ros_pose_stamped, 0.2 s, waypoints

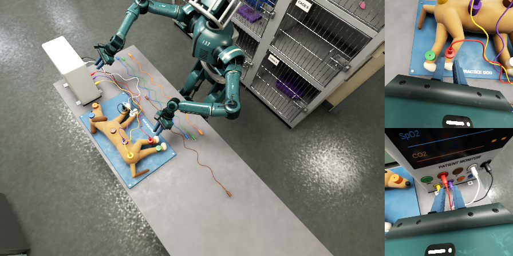R 703 -243 180, 71 -14 -69, -1 -98 19, 20. L 585 313 118, 61 10 -79, 2 -99 -11, 20. Base. Camera 766 856 1266, -29 -36 -89, -85 52 7
right_pose: {position: {x: 0.7030, y: -0.2429, z: 0.1804}, orientation: {x: 0.918, y: 0.035, z: 0.384, w: 0.091}}
right_gripper: {position: 0.0196}
left_pose: {position: {x: 0.5852, y: 0.3125, z: 0.1182}, orientation: {x: -0.945, y: 0.006, z: -0.321, w: 0.057}}
left_gripper: {position: 0.0196}
base: {forward: 0.0000, left: 0.0000, turn_left: 0.000}

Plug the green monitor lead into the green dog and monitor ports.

right_pose: {position: {x: 0.6722, y: -0.2609, z: 0.1884}, orientation: {x: 0.916, y: -0.045, z: 0.381, w: 0.114}}
left_pose: {position: {x: 0.5577, y: 0.3172, z: 0.1285}, orientation: {x: -0.960, y: 0.090, z: -0.251, w: 0.086}}
